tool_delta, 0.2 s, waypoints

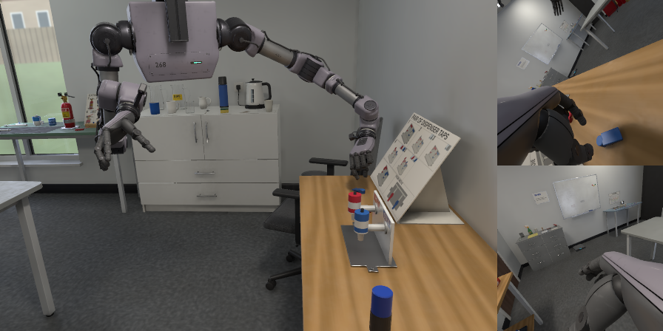R -310 236 892, 51 67 -54, -74 2 -67, 96, tips 15 -12 123, 26 105 124, 5 106 125, -16 106 122, -40 102 103. L 394 458 1281, 14 94 -30, 69 13 71, 17, tips 15 -24 124, 22 -69 125, 5 -43 74, -11 -40 66, -27 -38 60. Base. Camera 525, -1 30 95, 100 5 0

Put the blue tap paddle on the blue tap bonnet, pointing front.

R500500500500500500500 L505499514502495504501t500500500i500500500m500499500r500499500l500500500 B500500500
